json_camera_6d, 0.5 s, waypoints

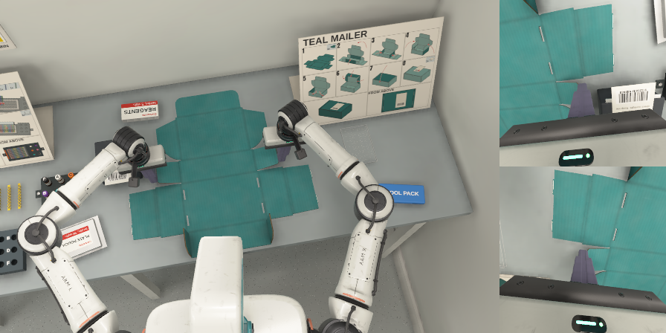R 95 -30 1511, -6 39 92, -98 14 -12, 0. L -284 33 1486, 6 36 93, -98 19 -1, 0. Base. Camera 1427, 0 -38 -93
{"right": {"position": [0.095, -0.030, 1.511], "rotation": [0.171, 0.911, -0.374, -0.984, 0.137, -0.117], "gripper": 0.000}, "left": {"position": [-0.284, 0.033, 1.486], "rotation": [0.180, 0.912, -0.369, -0.982, 0.189, -0.013], "gripper": 0.000}, "base": [0.000, 0.000, 0.000]}

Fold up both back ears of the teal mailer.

{"right": {"position": [0.051, -0.031, 1.486], "rotation": [0.178, 0.912, -0.369, -0.929, 0.033, -0.368], "gripper": 0.000}, "left": {"position": [-0.240, 0.017, 1.467], "rotation": [0.180, 0.912, -0.368, -0.927, 0.282, 0.246], "gripper": 0.000}, "base": [0.000, 0.000, 0.000]}
